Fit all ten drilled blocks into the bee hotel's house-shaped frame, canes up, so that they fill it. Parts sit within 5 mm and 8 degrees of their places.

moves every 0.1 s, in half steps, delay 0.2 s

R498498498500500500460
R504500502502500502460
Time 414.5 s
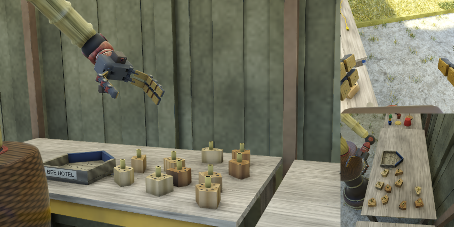C509 R481526499553550431426486434132e385433484

R512506510504500506460
R528516524510502512500
R546530541514504518500
R563542555520504522460
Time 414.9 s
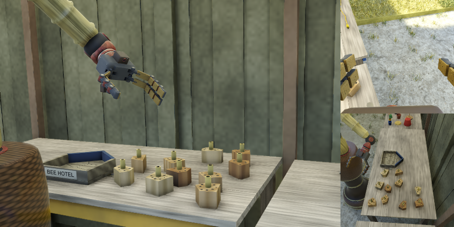C509 R483527502550554432427485434131e388433487

R571548561524502524460
R575548565528502522460
R575548565530502520460
R575548567532504518460
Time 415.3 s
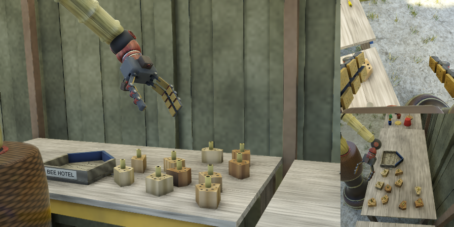C509 R499538516536572441427483434095e402435497

R573546567532504516460
R573546569534502512460
R573546569534502510460
R569542563532504508500
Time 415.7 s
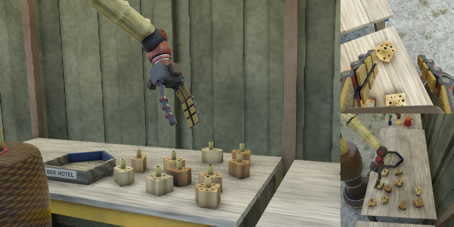C509 R513548528527585455427488433063e418440505

R563538557528504504500
R549530543522502502500
R530518530516502500500
R514504514
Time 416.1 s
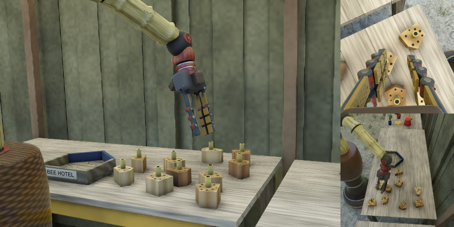C509 R527557540521594472425497434032e430447509

R502498504
Re506492506
hold
hold
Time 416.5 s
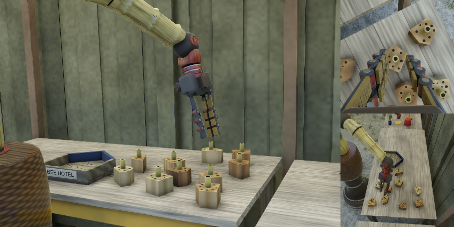C509 R528557542521594474425499434032e432447510

hold
R498508498e504512502
R496524498e506526504
R496542498e508540506
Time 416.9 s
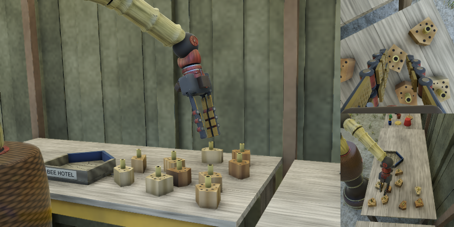C509 R528558542522594474425499434032e432447510

R498538500e506540504
R498532500e504536502
R498522498e502532502
R496522496e502532502
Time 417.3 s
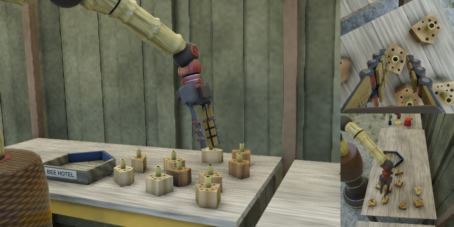C509 R528566542522594474425499434032e433454510

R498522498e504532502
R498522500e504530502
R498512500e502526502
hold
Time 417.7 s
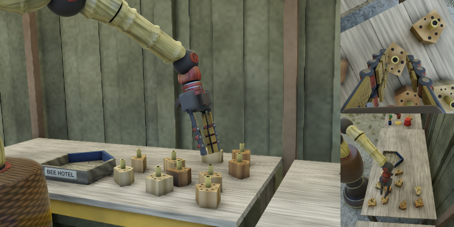C509 R528572542522594474425499434032e433460510

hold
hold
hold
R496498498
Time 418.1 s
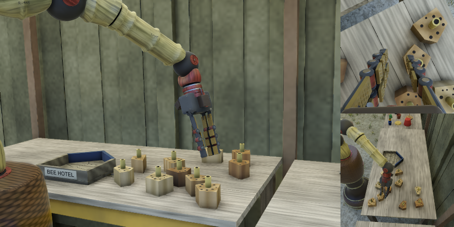C509 R528572542522594474425499434032e432461510

R490496494
R480496488
R462496478502500498500
R450496473
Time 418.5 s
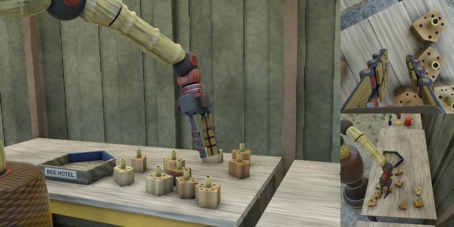C509 R526573540522594474425499434032e431461509

R446496471
R454498475
R468500482
R482502490
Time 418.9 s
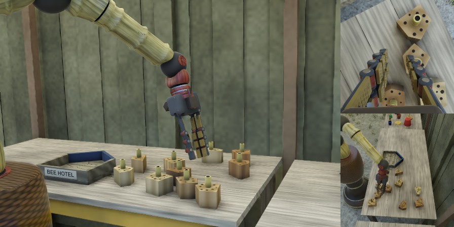C509 R516572535523594475425501434032e423456504

R492500496
hold
hold
hold
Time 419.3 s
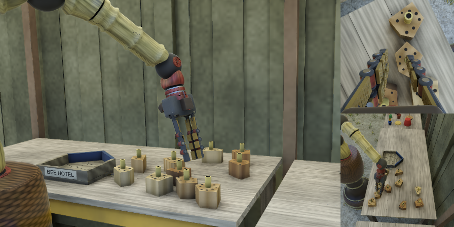C509 R515573535522594475425500434032e422456504

hold
hold
R496494496
R496492496
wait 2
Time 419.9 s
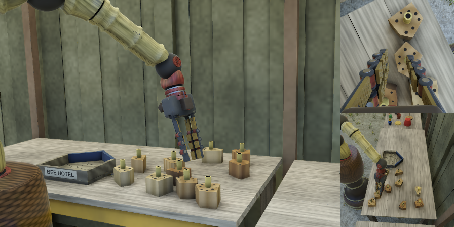C509 R515573534522594475425500434032e422455504

hold
R490496494
R480498488
R474510482
R474524482
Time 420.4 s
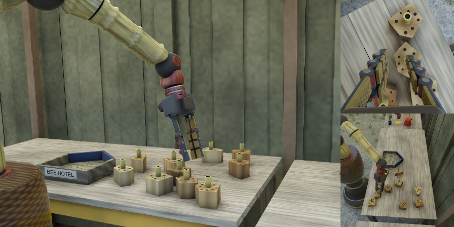C509 R514572534522594475425500434032e420455503

R482532488
R492532494
R496528498
R498524498
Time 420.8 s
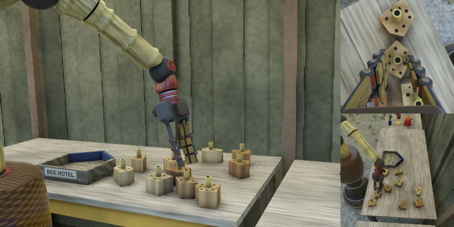C509 R510579531522594475425500434032e420456502

R498514500502498498500
R498508500
R496502498
hold
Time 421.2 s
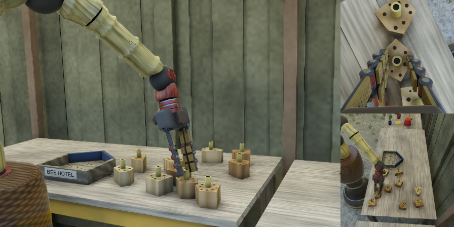C509 R510583531523594475425501434032e421458503

hold
hold
R498496498500500500468
hold
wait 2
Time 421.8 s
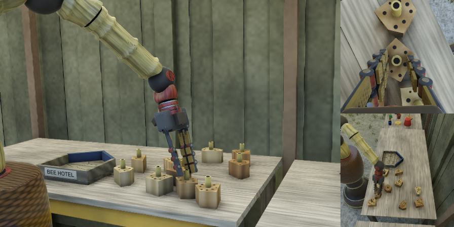C509 R510583531523594475425501434031e421458503

hold
hold
hold
hold
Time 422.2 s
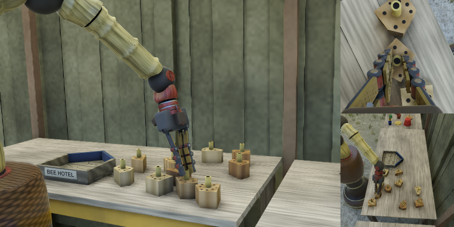C509 R510583531523594475425501434015e421458503

R498490500
R498480500
R498458500500490500500
R496434500500474500500
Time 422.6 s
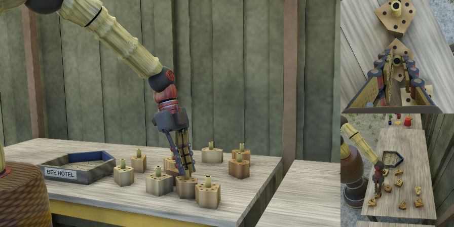C509 R510582531523594475425501434015e420457503

R494416504500458500500
R488408508500446500500
R482408516500440500500e446458467
R476410526500436500500e442464467
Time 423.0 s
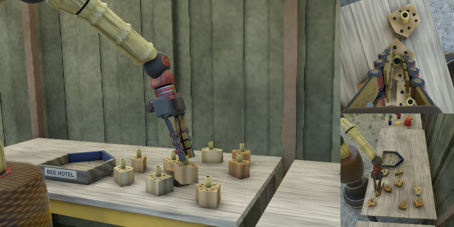C509 R508565533530594484450501414015e412448497

R466422536500436502500e448466473
R457434547500436502500
R447454555500436500500
R439474563500436500500
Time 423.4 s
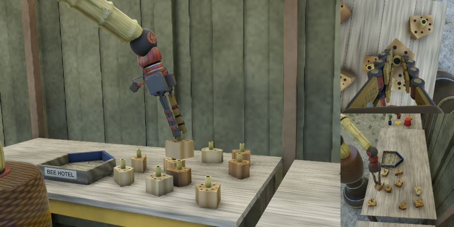C509 R501550541534594498492501400015e400441491

R435486567500436502500
R433492569500436502500
R433498567502436502500
R431500569502436502500
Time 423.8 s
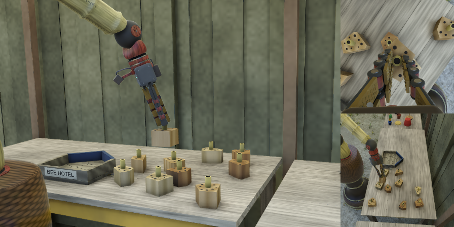C509 R490548553533594510531500405015e393437488

R431498569502434502500
R433498569502434502500e494504504
R433498567502436502500
R433498567502436502500
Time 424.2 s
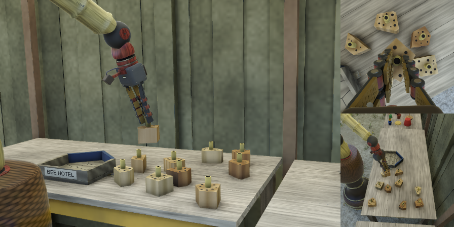C509 R477548567525594524569500428015e390436488

R433496569502434500500
R431498569500434502500
R431500567500436502500
R433498567502436502500
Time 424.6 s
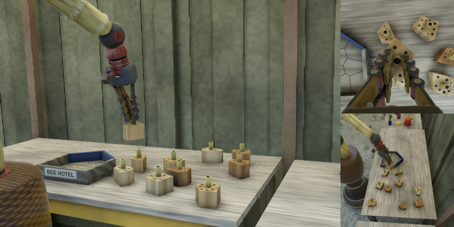C509 R464548580512594532594500465015e390437490

R433500567502434502500
R431502565502434502500
R431506565502436502500
R431512565502436502500
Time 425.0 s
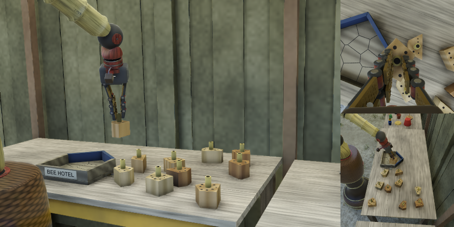C509 R450548594497594533600500509015e393439496

R433516565500436502500
R435524563500436500500
R441534559502436500500
R445548553502436502500
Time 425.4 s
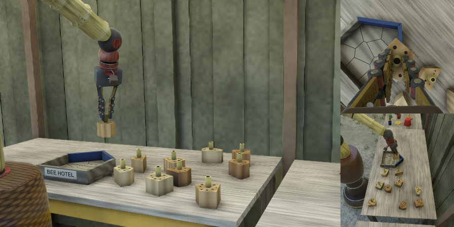C509 R435553609481594527583500556015e397443508

R456556539502444502500
R470560524502456502500
R484550510502474500500
R494534502502488500500
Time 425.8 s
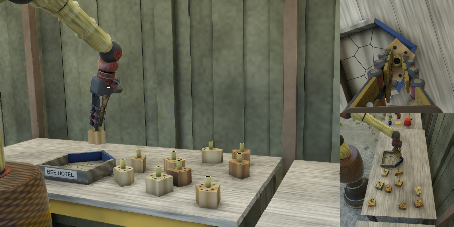C509 R428564617472594519557501582015e402450520

R498516498
R500504496500500500500
hold
hold
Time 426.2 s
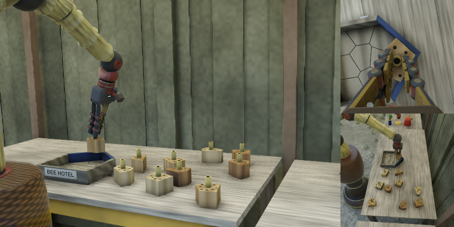C509 R427568617471594518555500584015e403453523

hold
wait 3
R502498498
hold
hold
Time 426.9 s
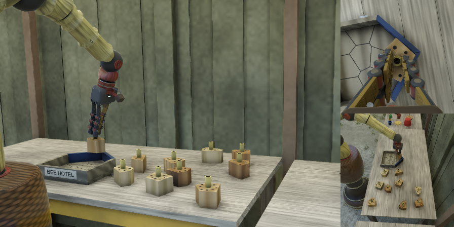C509 R427568617471594518555501583015e403453523

Re498512500
hold
R498496498
R498498502502500498500
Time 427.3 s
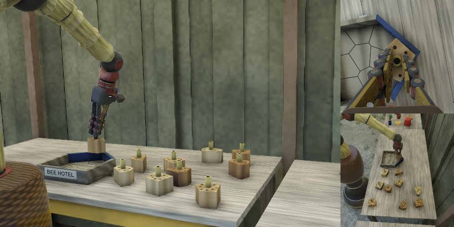C509 R428568617471594518555501583015e403453523

R498504504
R498506504502498498500
R498508502502498498500
R500508502
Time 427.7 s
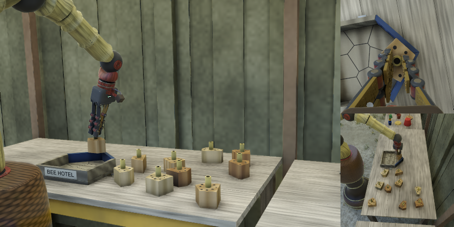C509 R428569618472594519555499584015e403454523

R500512498
R500518498
R500522500
R500524500
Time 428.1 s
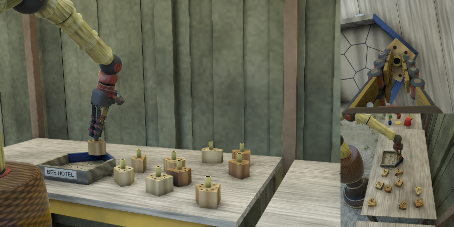C509 R428572618473594519554498584015e403455524

R500524500
R500520500
R500514500
R500510498
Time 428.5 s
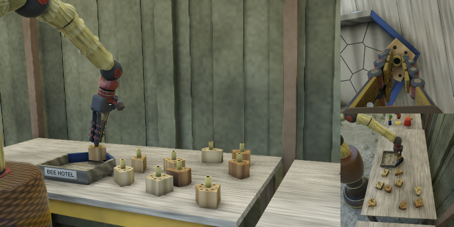C509 R428577619473594519554499584015e404458526

R502506498
R502502498
hold
hold
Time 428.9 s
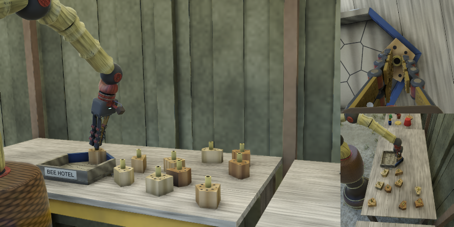C509 R428580619473594519554499584015e404459527

hold
R500496498502500500516
hold
hold
hold
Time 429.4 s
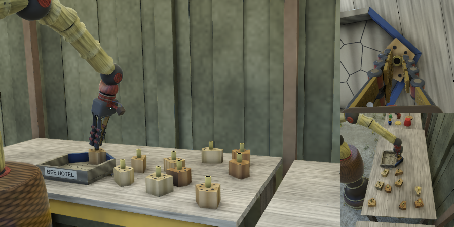C509 R428580619472594520554498584015e404459527

hold
hold
hold
hold
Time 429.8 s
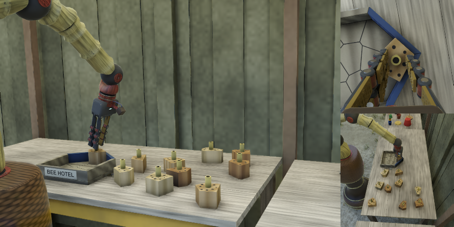C509 R428580619473594520554498584031e404459527

R500490498
R500478498
R510460494500502500500e498494492
R528446486
R554448475500506500500
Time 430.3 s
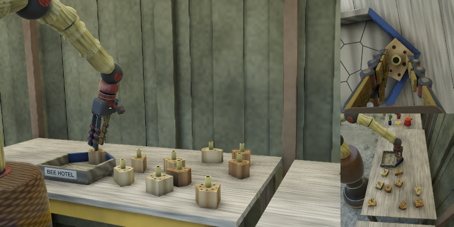C509 R428577619473594520555498584031e404457525

R582462465500512500500
R595484457498520500500
R601492457498522500500
R601494457500524500500
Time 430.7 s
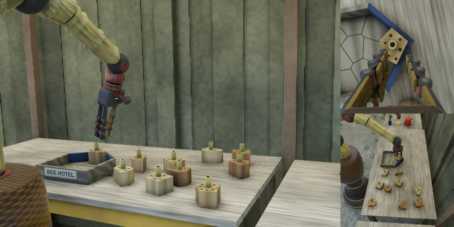C509 R440569613474594522559498580031e408455520

R601494457500524500500
R599496455500524500500
R599496457500524498500
R597498457498524498500
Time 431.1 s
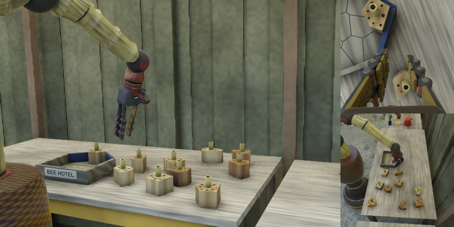C509 R461569605477594526572499570031e416455517

R597498457498524500500
R598500459500524500500
R600502459500524498500
R590506459500522498500
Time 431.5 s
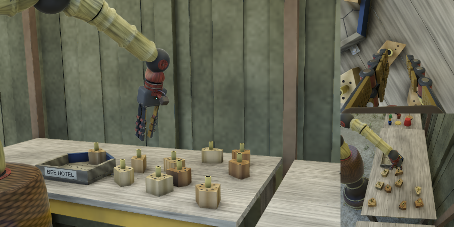C509 R482569596481594529583500556031e424457515

R578510465500520498500
R554514475500516498500
R530516486
R508512494498504498500
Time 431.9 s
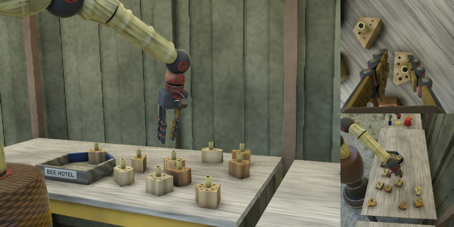C509 R500571589485594531590500544031e432460513

hold
R498496500
hold
hold
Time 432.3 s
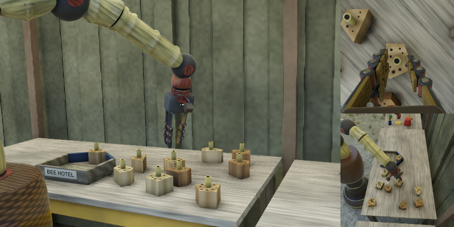C509 R502574588487594531591499541031e433461513

R500508496
R500522496
R500536496
R498540498
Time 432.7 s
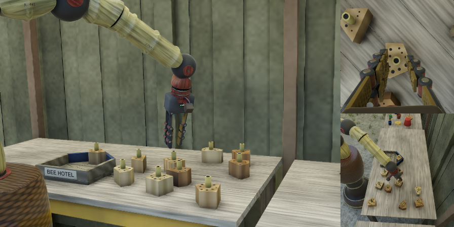C509 R503576587487594531591499541031e434462514

R498534498
R496524498
hold
hold
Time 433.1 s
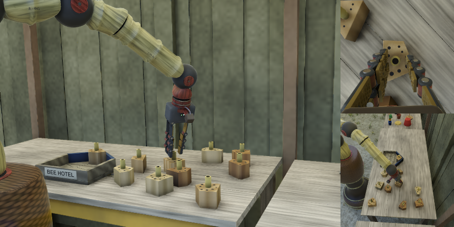C509 R503584587487594531591499541031e436466515

R498494498
hold
hold
R498496498500500498469
R498496498
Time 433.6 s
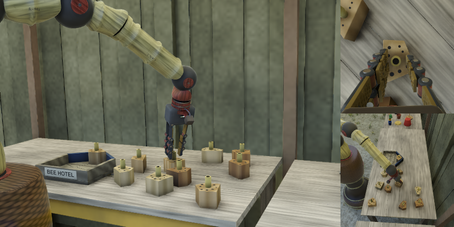C509 R503584587487594531591499541031e436466515

hold
hold
hold
hold
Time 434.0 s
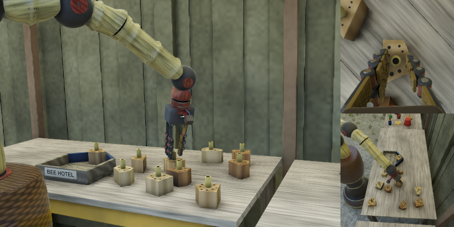C509 R503584587488594531591499541025e435466515

hold
hold
hold
hold
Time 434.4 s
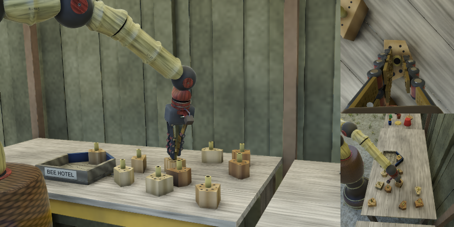C509 R503584587488594531591499541015e435466515

R498488498
R498474498500502500500
R492448500500510500500
R480422504500524500500
R460406508500538500500
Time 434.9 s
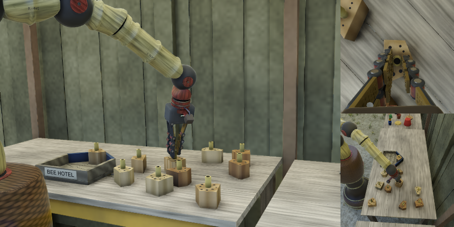C509 R503581587488594531592499540015e434463514

R436408517500546500500
R412424523500552502500
R400444529500554502500
R392462529500554502500
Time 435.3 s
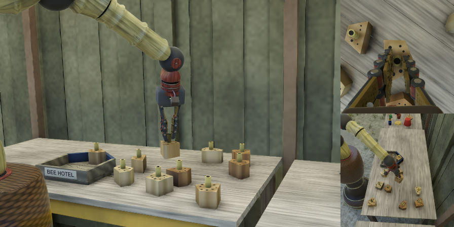C509 R491562591499594534600498509015e418450509

R388476531500552502500
R386484529500554502500
R386490529500554502500
R386494529500554502500
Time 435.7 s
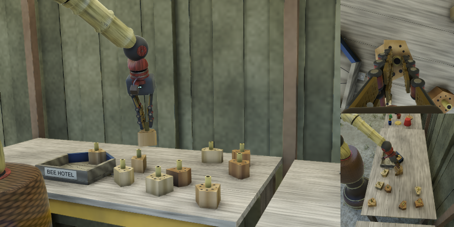C509 R469557597511594532596498472015e402441505

R386496531500554502500
R386498531502556502500
R388496531502556502500
R388496529502556502500
